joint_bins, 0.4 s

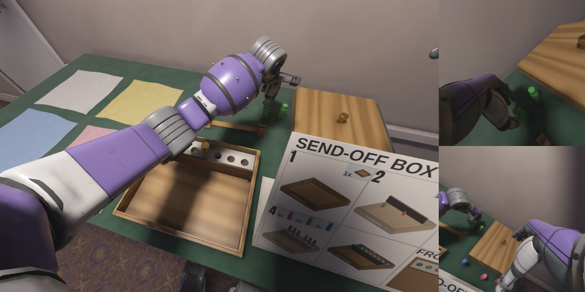R joints 113 55 -42 126 -103 111 -122, 447 -208 1143, 0 0 -100, 100 0 0, 96, tips 15 -12 123, 21 106 124, 4 106 125, -13 107 122. L joints 83 3 -39 66 20 -74 24, 675 3 862, 0 0 -100, -98 20 0, 33, tips 14 -23 124, 24 -71 125, 6 -71 125, -10 -40 66. Torso joints 395. Base. Head 18 55. Camera 166 22 1263, 54 18 -82, 31 -95 0

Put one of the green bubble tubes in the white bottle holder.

128 128 128 128 128 128 128 255 128 128 128 128 128 128 128 128 128 128 128 128 125 128 127 124 126 134 128 88 128 128 128 128 128 128 128 128 128 128 128 128 128 128 128 128 128 128
